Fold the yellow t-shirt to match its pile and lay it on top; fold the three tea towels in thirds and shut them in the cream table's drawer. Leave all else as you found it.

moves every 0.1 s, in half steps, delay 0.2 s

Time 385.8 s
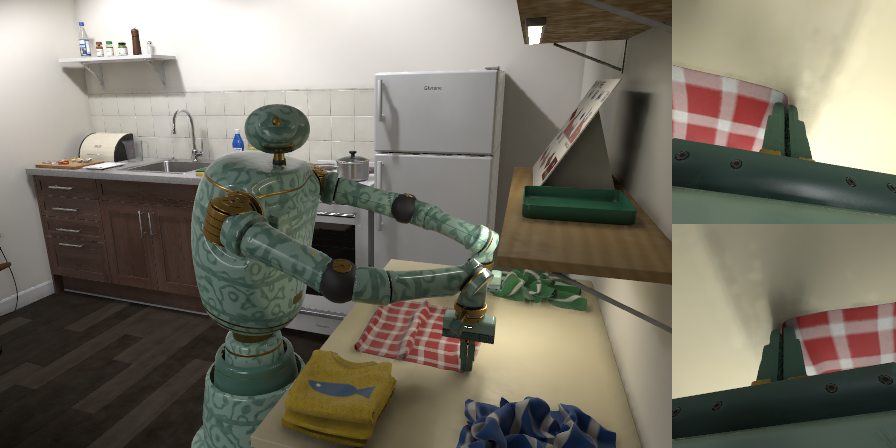C516 R572658495500600500406500535003e500599486 L596657562500600500594500465002e552594619

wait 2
R490472503498500496500 L491472504498500496500
R480444505496500493500 L484442508496500493500
R472432507497500490500 L476430514496500491500
R465440510498500492500 L469440515496500491500
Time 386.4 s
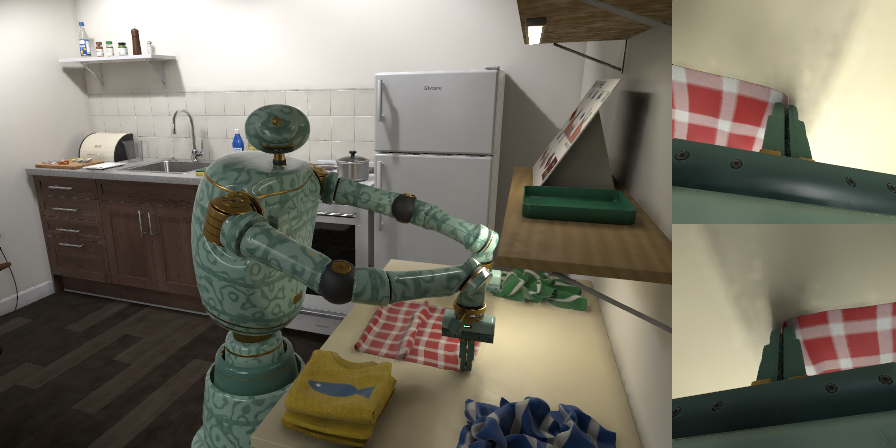C516 R571656495501600499406501535003e499599484 L595656562501600499594499465002e553593621

R460450513496500493500 L464450518496500493500
R456454515496500493500 L459454520498500492500
R449458518497500490500 L453458523497500490500
R443462521497500490500 L450462525496500491500
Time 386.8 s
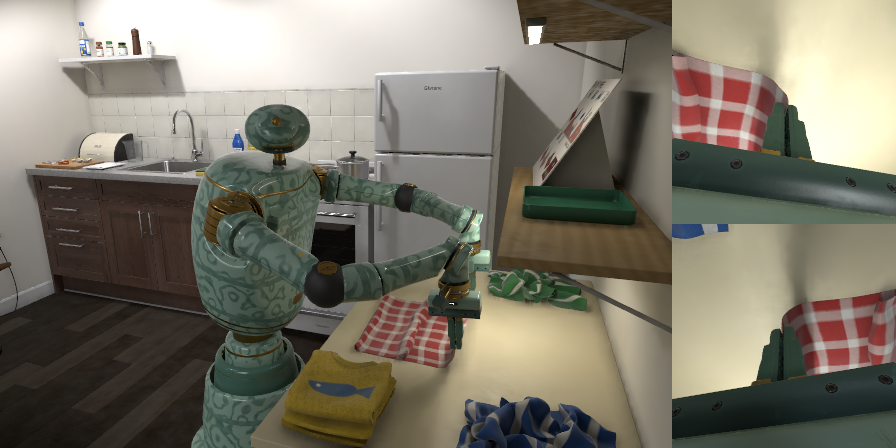C516 R564643498509599496407510535003e491595472 L589642566509599496593490465002e556586636

R440470523496500493500 L444470527496500493500
R439474525496500493500 L442474526498500492500
R435480527496500493500 L438480528498500492500
R434484525496500491500 L435484527496500493500
